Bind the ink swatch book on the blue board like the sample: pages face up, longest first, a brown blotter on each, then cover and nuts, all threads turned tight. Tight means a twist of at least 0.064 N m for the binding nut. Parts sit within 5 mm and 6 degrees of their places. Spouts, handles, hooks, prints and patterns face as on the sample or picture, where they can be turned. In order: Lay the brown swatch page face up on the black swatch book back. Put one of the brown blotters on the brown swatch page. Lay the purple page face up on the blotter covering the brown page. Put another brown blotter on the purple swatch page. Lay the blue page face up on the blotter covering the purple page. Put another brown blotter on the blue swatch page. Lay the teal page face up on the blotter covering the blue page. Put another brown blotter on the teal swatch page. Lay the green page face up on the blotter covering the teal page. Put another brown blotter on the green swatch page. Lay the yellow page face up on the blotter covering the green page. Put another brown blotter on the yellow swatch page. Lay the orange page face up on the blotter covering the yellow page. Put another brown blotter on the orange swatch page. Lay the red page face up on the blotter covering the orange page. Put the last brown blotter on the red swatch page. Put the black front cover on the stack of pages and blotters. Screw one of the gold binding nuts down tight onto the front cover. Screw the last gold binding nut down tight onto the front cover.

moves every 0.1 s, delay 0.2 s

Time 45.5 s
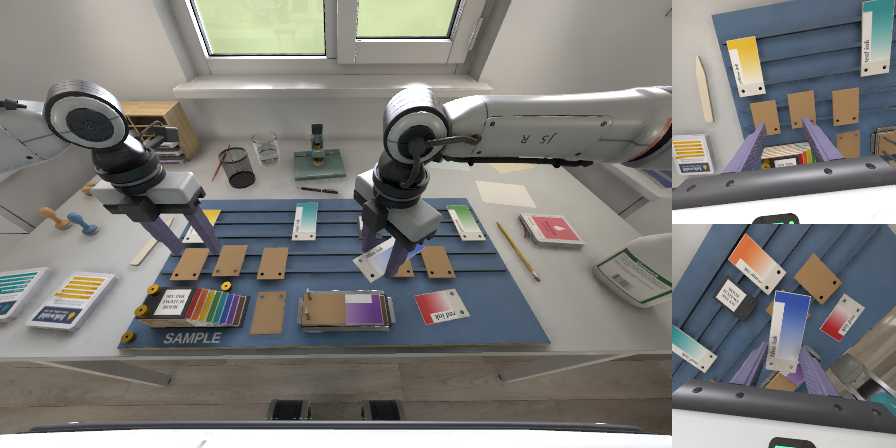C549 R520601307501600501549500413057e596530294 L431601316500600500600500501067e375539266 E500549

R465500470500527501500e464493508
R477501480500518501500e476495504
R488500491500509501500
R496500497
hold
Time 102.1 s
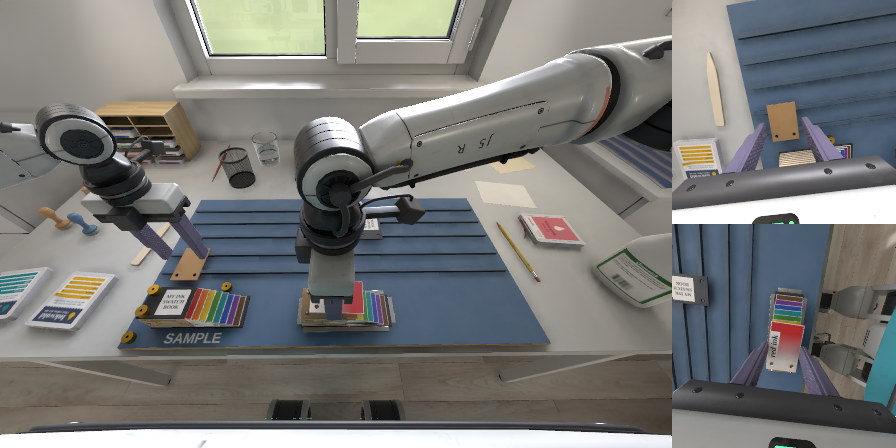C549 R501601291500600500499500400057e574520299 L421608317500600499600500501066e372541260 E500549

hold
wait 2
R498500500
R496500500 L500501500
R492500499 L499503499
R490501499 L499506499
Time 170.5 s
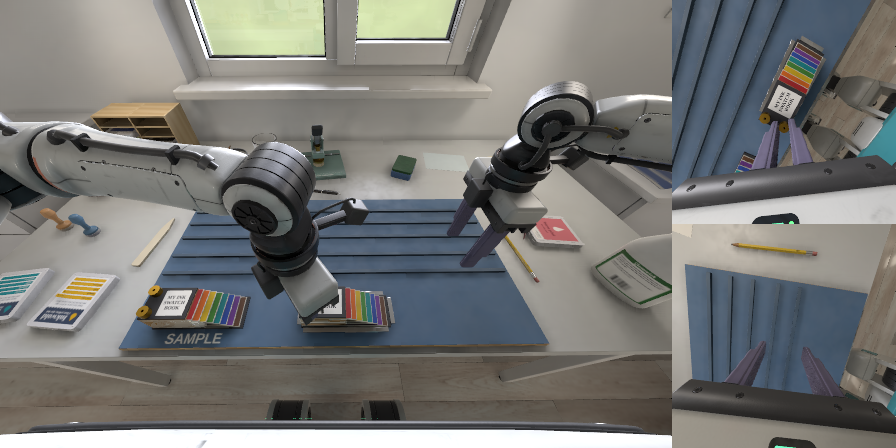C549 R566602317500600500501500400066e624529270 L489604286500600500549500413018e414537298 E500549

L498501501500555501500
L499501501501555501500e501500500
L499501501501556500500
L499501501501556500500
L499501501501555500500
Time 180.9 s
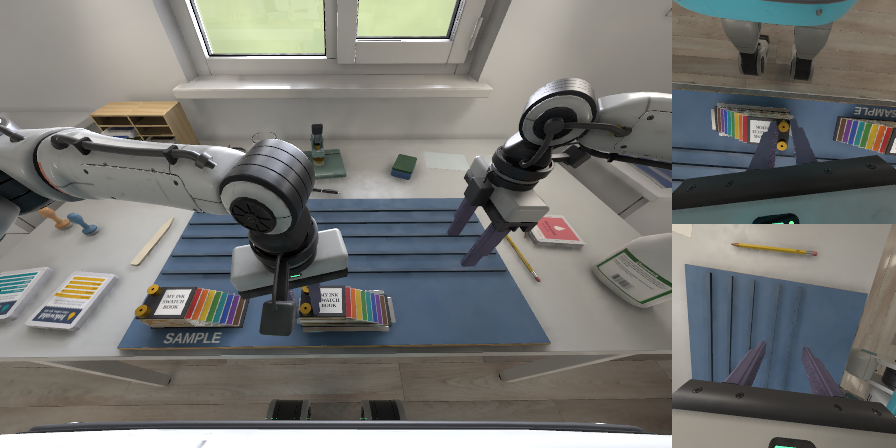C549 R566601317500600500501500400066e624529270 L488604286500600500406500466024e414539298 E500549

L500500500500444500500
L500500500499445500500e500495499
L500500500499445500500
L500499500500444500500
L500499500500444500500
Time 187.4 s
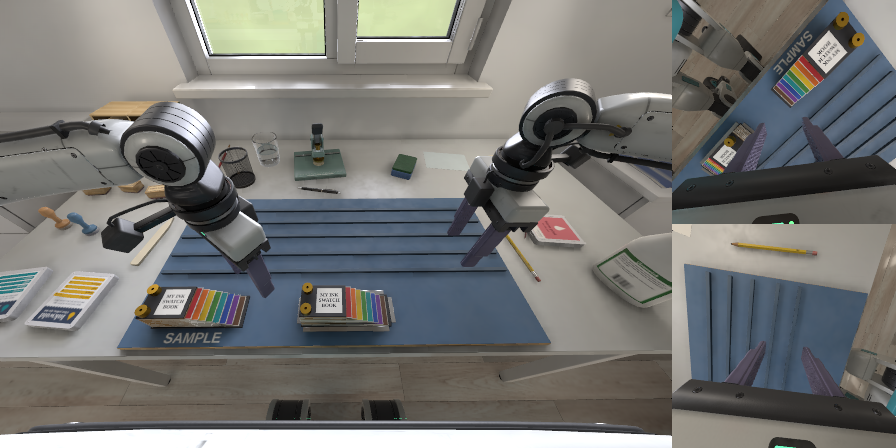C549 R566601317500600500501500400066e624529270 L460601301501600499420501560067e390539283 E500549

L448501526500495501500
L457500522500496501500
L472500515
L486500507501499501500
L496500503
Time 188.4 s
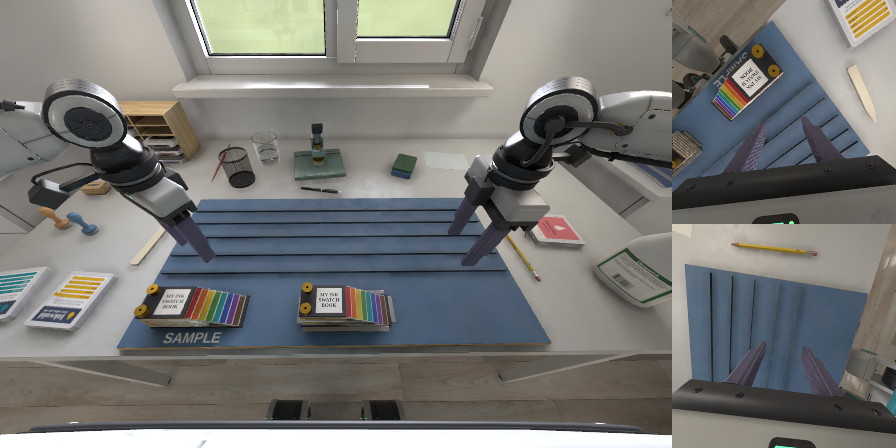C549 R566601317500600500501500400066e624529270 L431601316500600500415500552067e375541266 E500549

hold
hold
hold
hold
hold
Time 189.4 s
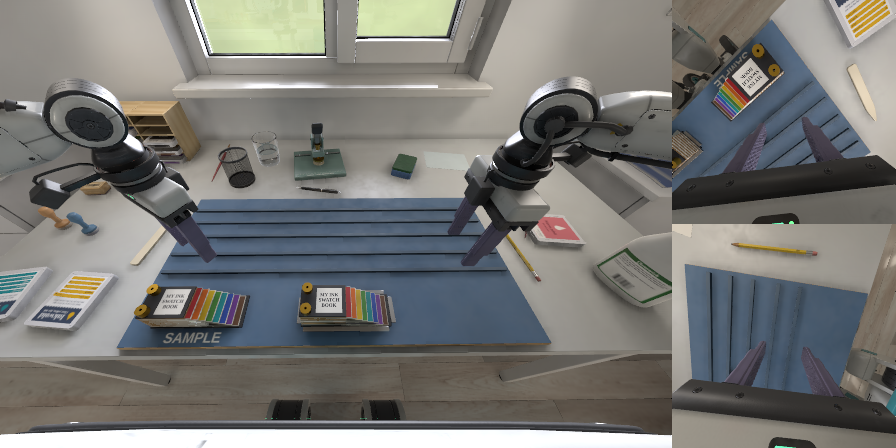C549 R566601317500600500501500400066e624529270 L431601316500600500415500552067e375541266 E500549

done
